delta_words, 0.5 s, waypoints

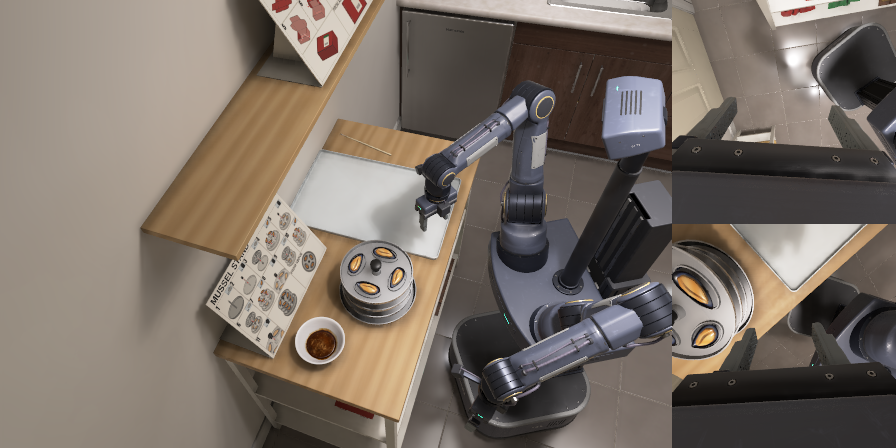R 167 1257 896, 0 100 0, 86 0 51, 65. L 228 1322 381, -7 100 5, 57 0 82, 110. Base. Camera 1503, -8 81 58, 100 10 0

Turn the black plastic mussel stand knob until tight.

done
